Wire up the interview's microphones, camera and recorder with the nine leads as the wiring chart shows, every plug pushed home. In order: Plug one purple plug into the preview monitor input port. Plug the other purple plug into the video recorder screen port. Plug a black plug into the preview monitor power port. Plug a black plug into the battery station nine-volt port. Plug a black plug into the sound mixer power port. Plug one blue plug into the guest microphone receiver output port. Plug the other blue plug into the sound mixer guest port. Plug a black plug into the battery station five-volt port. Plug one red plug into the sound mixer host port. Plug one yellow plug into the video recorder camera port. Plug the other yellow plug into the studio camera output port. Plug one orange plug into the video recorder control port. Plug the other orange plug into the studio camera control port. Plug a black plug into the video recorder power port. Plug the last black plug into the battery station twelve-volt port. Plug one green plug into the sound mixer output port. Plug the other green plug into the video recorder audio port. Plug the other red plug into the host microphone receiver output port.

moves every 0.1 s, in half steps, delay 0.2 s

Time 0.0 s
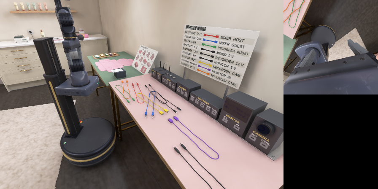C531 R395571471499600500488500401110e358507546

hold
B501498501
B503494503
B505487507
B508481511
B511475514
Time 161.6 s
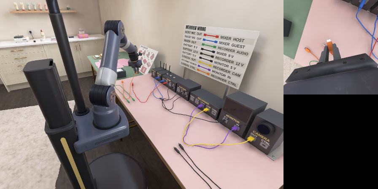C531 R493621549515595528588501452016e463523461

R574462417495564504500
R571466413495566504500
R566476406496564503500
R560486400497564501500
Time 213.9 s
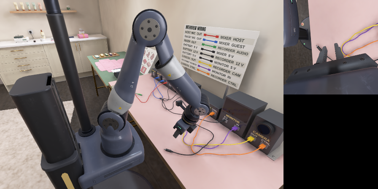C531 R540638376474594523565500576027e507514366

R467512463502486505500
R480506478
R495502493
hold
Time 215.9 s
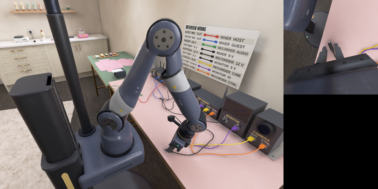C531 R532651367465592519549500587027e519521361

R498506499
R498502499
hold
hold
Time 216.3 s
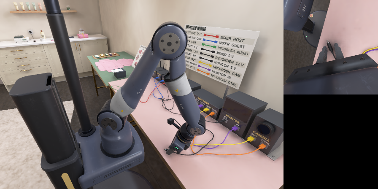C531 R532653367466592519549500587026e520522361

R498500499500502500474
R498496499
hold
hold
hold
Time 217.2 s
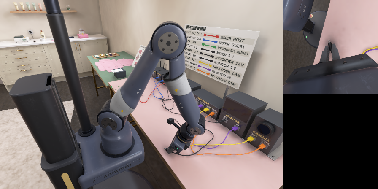C531 R532653367466592520550500587010e520522361

R498480508
R494460520
R489444544499500497500
R485440569497500496500
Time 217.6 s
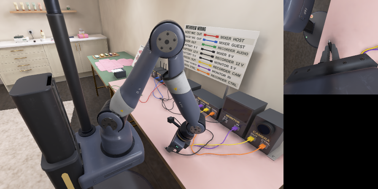C531 R531649369466592519550500587010e516519362

R485442591496504494500
R487452604496514491500
R495464612494532490500
R500476610496548491500
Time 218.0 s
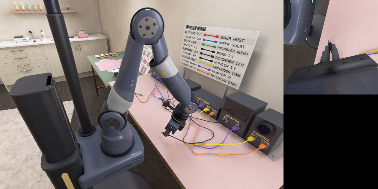C531 R528637387472594517553501585010e500511372

R505484608495558493500
R510486608495562493500
R511490607496562495500
R510490608497562496500
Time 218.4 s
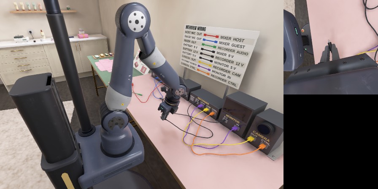C531 R529633411485597520582501558010e491509378

R510490608496562498500
R508490607498564499500
R510492608502564501500
R513492606504562500500
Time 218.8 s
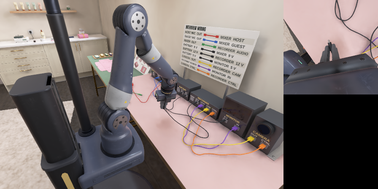C531 R531631434497598521599500515010e491510386

R518496606505562498500
R521500608507562499500
R529504602510560498500
R535508599511560497500
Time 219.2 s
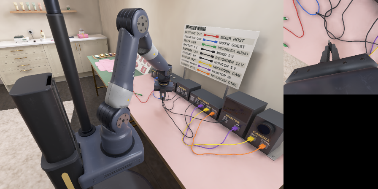C531 R535630457508597522595500469010e493514397

R542512598510560494500
R547516596508562493500
R553522590508560493500
R560526585508556493500
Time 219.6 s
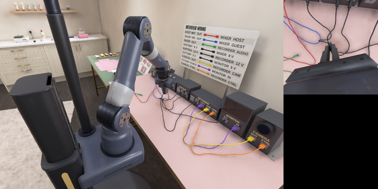C531 R544633478522595522572499430010e497522412

R566532572505542494500
R566536560503524495500
R554532539502510496500
R541522521
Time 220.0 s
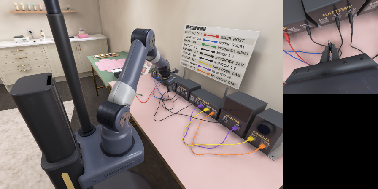C531 R557639495532593516547500412010e503535426

R523512507
hold
hold
R499498497
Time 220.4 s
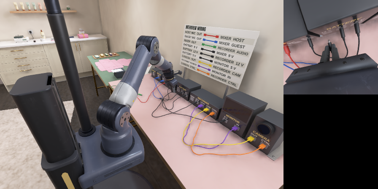C531 R563643498533593517546500411010e507540429

hold
hold
hold
R498496495
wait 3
R508498502
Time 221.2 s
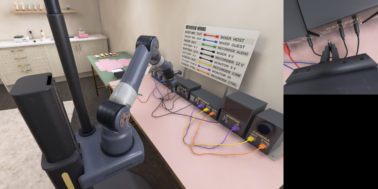C531 R563643498533593517546500411010e507540429

R516498504
R521498504
R520496506503500499500
R517498506
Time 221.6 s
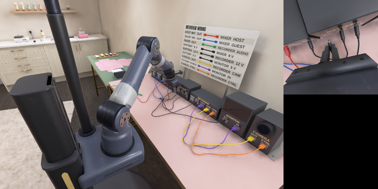C531 R565643499533593516546500411010e508542430

R516498508
R516498508
R517498506
R517498506
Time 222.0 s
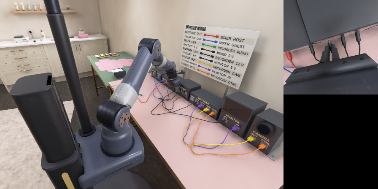C531 R569643501532593517546500411010e510544431

R517496506
hold
hold
R503498499
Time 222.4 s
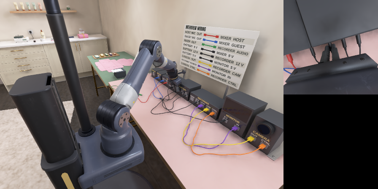C531 R570643501531593516546500411010e511545431

R497498496
R496498495
hold
hold
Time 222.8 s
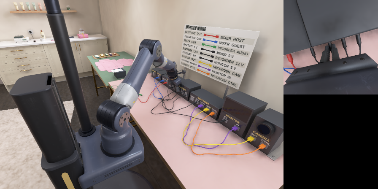C531 R570643501533593518546501411010e510544431

R497498496500500500517
hold
hold
hold
hold
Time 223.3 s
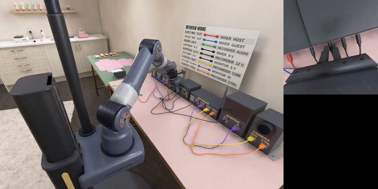C531 R570643501533593518546501411025e510544431

hold
R496490495
R488480492
R474462489
R457448487499502502500
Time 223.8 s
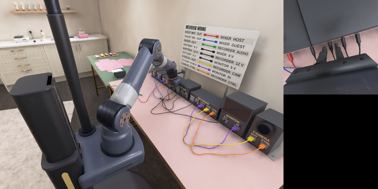C531 R569641501533593518546501411027e509543430

R438448489498514504500
R419464492495536509500
R405480497495552513500
R402492502496560516500
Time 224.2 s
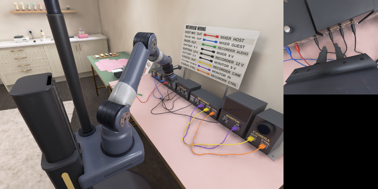C531 R556631499532594512535500406027e501535427

R406502504497560514500
R404506503499562511500
R406504504500562504500
R406506504499562497500
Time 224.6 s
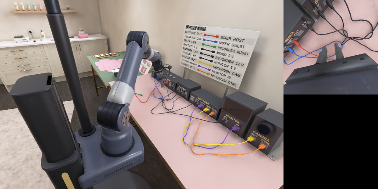C531 R535631500525597498490500401027e493535431

R408512505496558491500
R404520503493550487500
R403528505490536484500
R406534504489518483500
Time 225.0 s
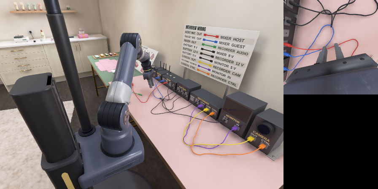C531 R515634501527595484450500414027e483539437

R422534503491504487500
R443530502
R469518500499500497500
R487508498
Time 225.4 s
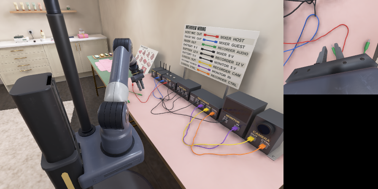C531 R498641503535591476443500418027e473546444

hold
hold
hold
R499516506502490501500
R498532513502482501500
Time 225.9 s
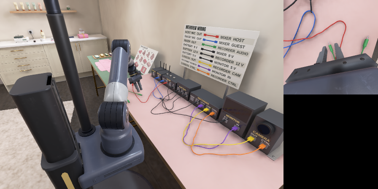C531 R496642503535590476443500418027e472546444

R497540510500486500500
R498538504500492500500
R501530498
R501518498
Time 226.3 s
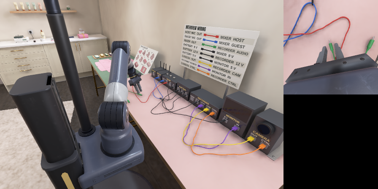C531 R496649505537591479451500413027e472550447

R501510498
R501504498
R501502498
hold
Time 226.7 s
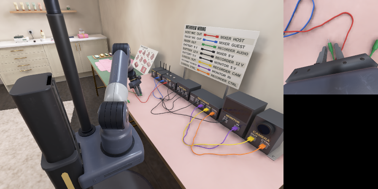C531 R496653505537591480452500413027e472552448

hold
R501502498500500500473
hold
hold
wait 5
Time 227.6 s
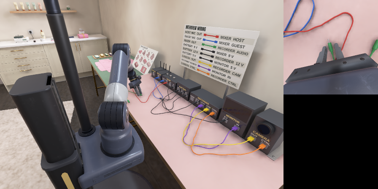C531 R496653505537591479451500413019e472552448

hold
hold
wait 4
R508482493
R518460487501498498500
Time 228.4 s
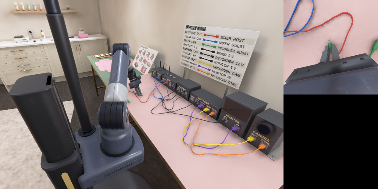C531 R496653505537591479452500413011e472552448

R540440474501484498500
R561434464500468500500
R583432473500452500500
R595442495499442497500
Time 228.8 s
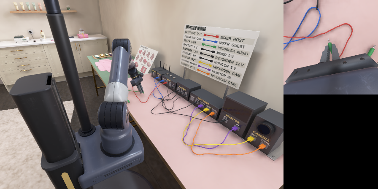C531 R504642500540590485463501407011e475541440

R596460531500440496500
R594476562500438496500
R592498574500436496500
R591516573502438496500
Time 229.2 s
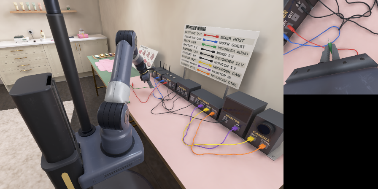C531 R525633506544590503507500400011e484536434

R586530564502450496500
R576538553503464499500
R558536536503480499500
R540526523
